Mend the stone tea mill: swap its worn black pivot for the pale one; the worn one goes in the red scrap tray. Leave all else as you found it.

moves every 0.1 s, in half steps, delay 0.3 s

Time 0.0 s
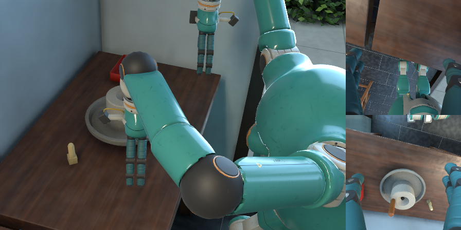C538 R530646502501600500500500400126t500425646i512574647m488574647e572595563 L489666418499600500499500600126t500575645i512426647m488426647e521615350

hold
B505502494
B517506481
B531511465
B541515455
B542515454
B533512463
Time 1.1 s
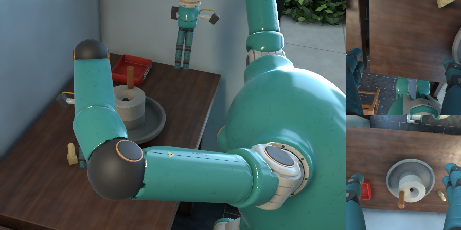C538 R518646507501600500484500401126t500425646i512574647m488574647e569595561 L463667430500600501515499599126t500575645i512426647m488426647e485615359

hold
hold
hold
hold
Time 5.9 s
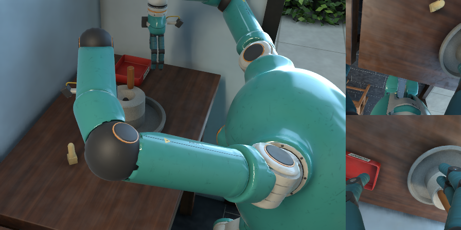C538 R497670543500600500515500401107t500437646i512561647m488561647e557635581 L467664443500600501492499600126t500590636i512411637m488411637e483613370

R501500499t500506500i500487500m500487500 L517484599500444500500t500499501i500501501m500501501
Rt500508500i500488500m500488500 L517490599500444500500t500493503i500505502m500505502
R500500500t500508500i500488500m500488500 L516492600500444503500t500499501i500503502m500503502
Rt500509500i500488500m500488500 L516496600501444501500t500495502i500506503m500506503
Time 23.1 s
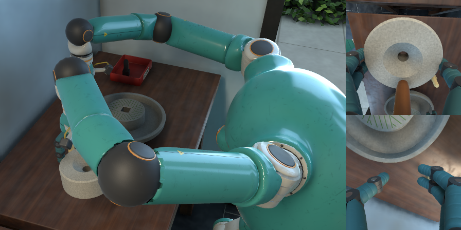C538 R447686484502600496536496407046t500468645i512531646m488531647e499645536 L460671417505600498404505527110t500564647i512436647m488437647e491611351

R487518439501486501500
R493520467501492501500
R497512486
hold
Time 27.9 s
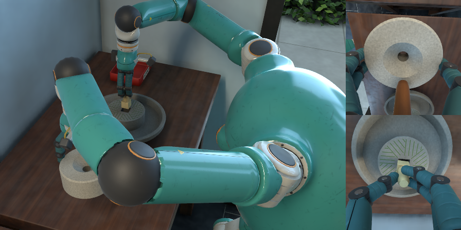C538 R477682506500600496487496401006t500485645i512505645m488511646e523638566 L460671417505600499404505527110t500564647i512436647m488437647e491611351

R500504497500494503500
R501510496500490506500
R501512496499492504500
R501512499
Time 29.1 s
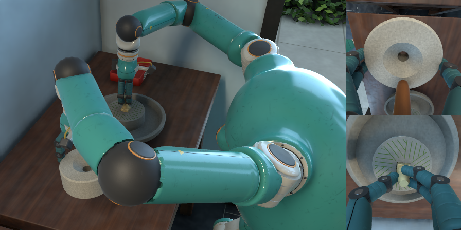C538 R476690505498600496492496400006t500485645i512505645m488511646e523642567 L460671417505600499404505527110t500564647i512436647m488437647e491611351

Rt500513494i500494497m500485493
Rt500515493i500492497m500483492
Rt500512495i500494498m500487495
Rt500504499i500498500m500495499
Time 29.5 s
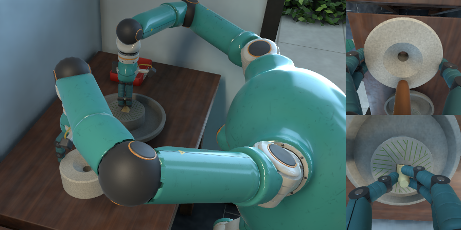C538 R477691505498600496492496400006t500485645i512505645m488511646e523643567 L460671417505600499404505527110t500564647i512436647m488437647e491611351

Rt500499500i500501500m500501500
Rt500498500i500502500m500502500
Rt500497500i500504500m500503500
Rt500496500i500505500m500504500
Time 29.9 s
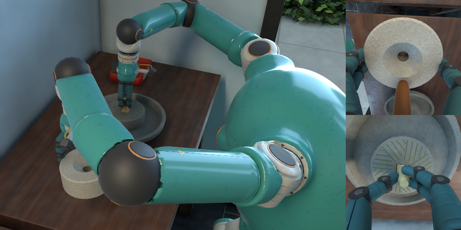C538 R477691505498600496492496400007t500484645i512505645m488512646e523643567 L460671417505600499404505527110t500564647i512436647m488437647e491611351

Rt500492501i500516501m500509500
Rt500495501i500517501
Rt500498500i500511501m500505500
hold
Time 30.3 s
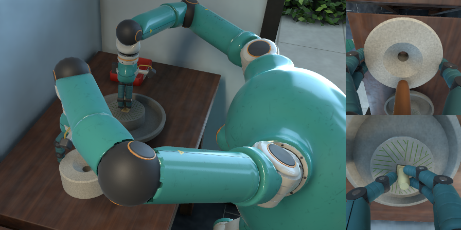C538 R477692505498600496492496400022t500478645i512515646m488519646e523643567 L460671417505600499404505527110t500564647i512436647m488437647e491611351

hold
hold
R501480501t500491500i500508500m500509500
R503458503
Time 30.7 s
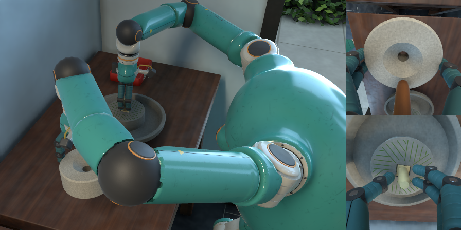C538 R477692505498600496492496400028t500477645i512522646m488522646e523643567 L460671417505600499404505527110t500564647i512436647m488437647e491611351

R508438514500502500500i500507500m500508500e511466506
R518430533e527460513 L501490504e500498503
R534442559501506499500 L506488517e496492513
R547462583503508500500 L508486537e493486524
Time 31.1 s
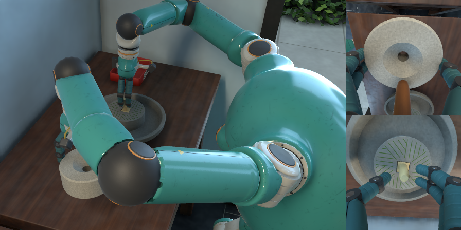C538 R477684507498600496492496400043t500469645i512529647m488530647e524639567 L460671417505600499404505527110t500564647i512436647m488437647e491612351

R555482595503510497500 L513494558e483492545
R552480595503510497500 L513488575e480488559
R550478589504508499500 L516488583500502503500e482486566
R547480581504508499500 L517490582e483490568
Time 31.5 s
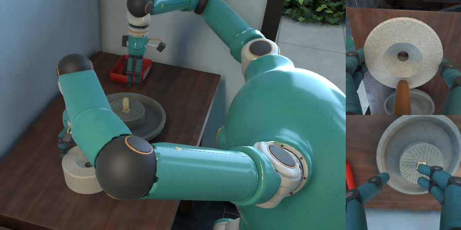C538 R486675523498600498486497401045t500469645i512531647m488531647e539633575 L462671424505600498404505527110t500564647i512436647m488437648e489610357

R537484562503506497500 L517490582e486490574
R524490541503504497500 L516488583501500501500e490490572
R511496523 L516490583e494490574
R504498507 L516490583501502501500e496496575
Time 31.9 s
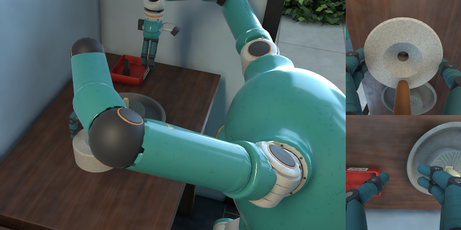C538 R496671540499600499481499402045t500468645i512531647m488531647e557628580 L465671442504600498404504528110t500564647i512436647m488437648e485609372

L516490581e500496576
L517490582500502503500e504498578
L516488583e508498579
L516488583e511504579
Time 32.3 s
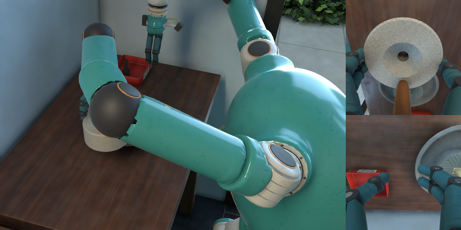C538 R497670543500600500480501402045t500468645i512531647m488531647e560627580 L468671460503600499404504529110t500564647i512436647m488437647e483608389

L516488583503500503500e516502578
L517490582e518508578
L517488582501502501500e524510581
L517490582e530514583
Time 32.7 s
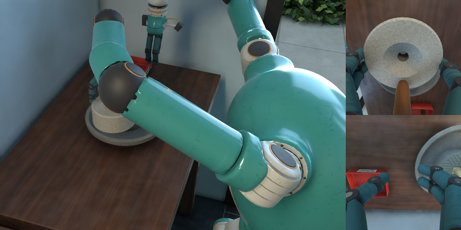C538 R497670543500600501480501402045t500468645i512531647m488531647e560627580 L471671479502600499405502530110t500564647i512436647m488437647e485609407

L516490581500502503500e535516583
L514490576e540520579
L511496557e534516559
L506498534e523510534
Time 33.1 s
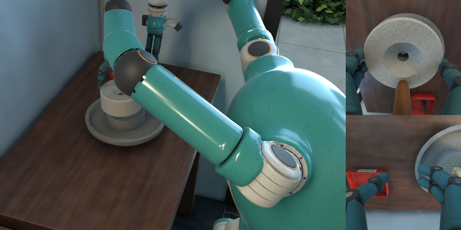C538 R497670543500600501480501402045t500468645i512531647m488531647e560627580 L474670497501600499405502531110t500564647i512436647m488437647e491613425

L501498513501500501500e508506514
Le503498500
hold
hold
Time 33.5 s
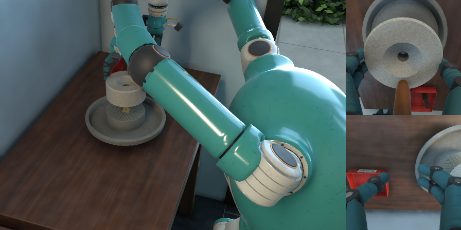C538 R497670543500600501480501402045t500468645i512531647m488531647e560627580 L475672506501600499405501531110t500564647i512436647m488437647e496617435

hold
hold
hold
L500490497
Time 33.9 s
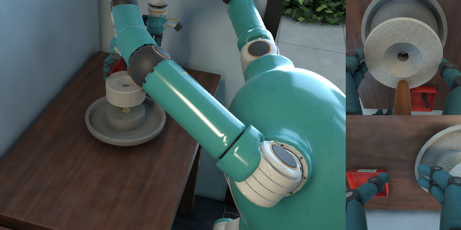C538 R497670543500600500480500402045t500468645i512531647m488531647e560627580 L475672506501600499405501531110t500564647i512436647m488437647e496617434

hold
hold
hold
L503498500
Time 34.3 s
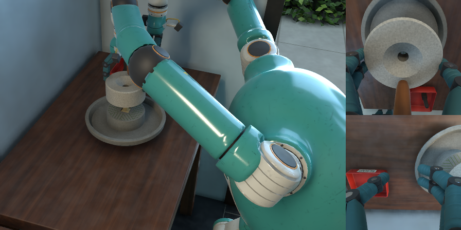C538 R497670543500600500480500402045t500468645i512531647m488531647e560627580 L475672506501600499405501531110t500564647i512436647m488437647e495617434

L503506500
L501512499
L501512499
L501518499
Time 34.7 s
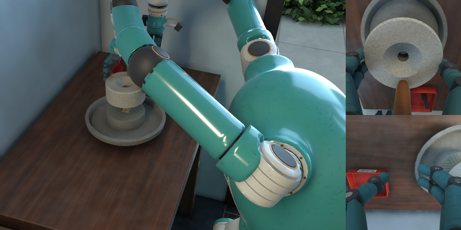C538 R497670543500600500480501402045t500468645i512531647m488531647e560627580 L475674506501600499405501531110t500564647i512436647m488437647e495617434

L501524499
L501524499
L501518499
L503510500
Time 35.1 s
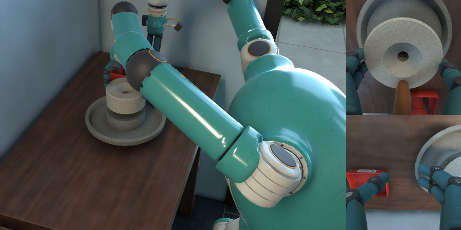C538 R497670543500600500480501402045t500468645i512531647m488531647e560627580 L475680506501600499405501531110t500564647i512436647m488437647e494620434

L503504500
L501498499
hold
L500494500500502500500
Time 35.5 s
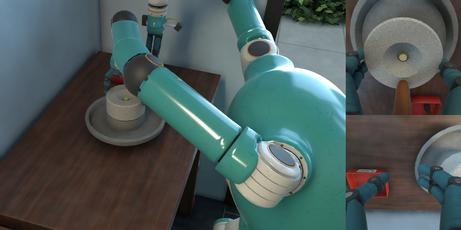C538 R497670543500600501480501402045t500468645i512531647m488531647e560627580 L475685506501600499405501531110t500564647i512436647m488437647e493622434

hold
hold
L501502499t500471501i500524502m500523502
L501500499t500490502i500508502m500508502
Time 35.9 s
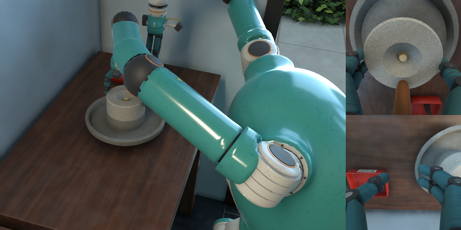C538 R497670543500600501480501402045t500468645i512531647m488531647e560627580 L475685506500600500405500532110t500564647i512436647m488437647e493622433

L501498499t500501500i500499500m500499500
L500496500t500502500i500498500m500498500
Lt500502500i500497500m500497500
L501496499t500503500i500496500m500496500
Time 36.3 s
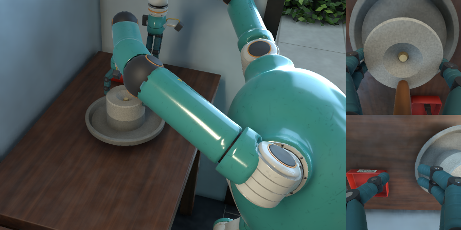C538 R497670543500600501480501402045t500468645i512531647m488531647e560627580 L475685506500600500405501532113t500565646i512435647m488436647e492622433

L501496499t500511498i500488497m500488497
L500492500t500516494i500485494m500484494
L499474499i500489495
L499454496i500494497
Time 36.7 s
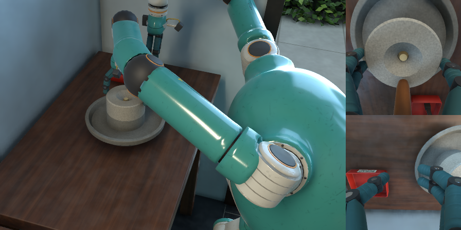C538 R497670543500600501480501402045t500468645i512531647m488531647e560627580 L475684506500600500405500532124t500571646i512429646m488430647e493622433

L494430483
L490414470
L487412459
L487422453
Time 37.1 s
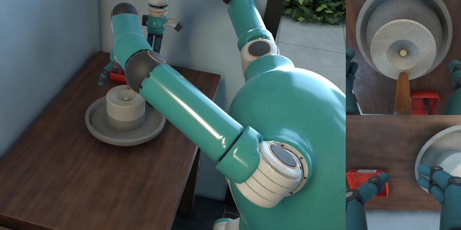C538 R497670543500600500480500402045t500468645i512531647m488531647e560627580 L475672503500600500405500532126t500584640i512417642m488417642e493617432

L487440462
L492460475
L497480489
hold
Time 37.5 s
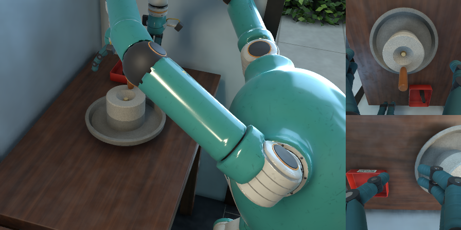C538 R497670543500600501480501402045t500468645i512531647m488531647e560627580 L472658495500600500405500532126t500584640i512417642m488417641e493608424

L500500500
hold
hold
hold
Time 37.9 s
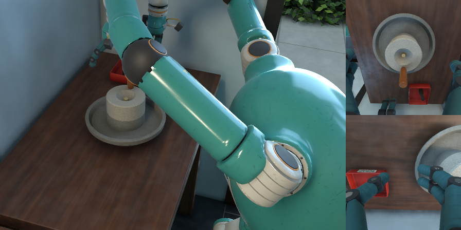C538 R497670543500600501480501402045t500468645i512531647m488531647e560627580 L472655494500600500405500532126t500584640i512417642m488417641e493607423

hold
L499500501
hold
hold
